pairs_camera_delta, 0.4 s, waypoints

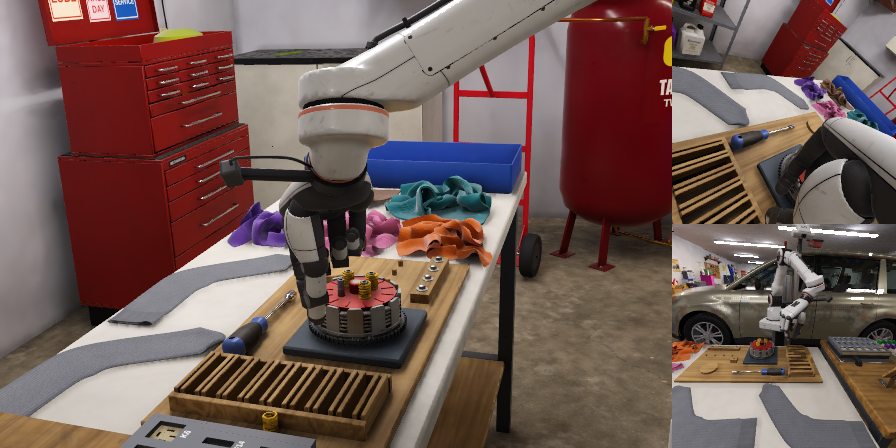R -29 95 928, 5 95 32, -21 -30 93, 6, tips 21 47 176, 23 86 178, 8 62 106, -14 57 94, -30 56 84. Base. Camera 506, -4 -95 -30

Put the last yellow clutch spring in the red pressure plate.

position x=-28 y=+18 z=-50 rotation rx=-1.8 ry=-31.3 rz=-9.7 grip=+1 thumb thumb_x=+0 thumb_y=+0 thumb_z=+0 index index_x=+0 index_y=+0 index_z=+0 middle middle_x=+0 middle_y=-1 middle_z=+0 ring ring_x=+0 ring_y=+0 ring_z=+0 little little_x=+0 little_y=+0 little_z=+0 | base forward=+0 left=+0 turn_left=+0.0
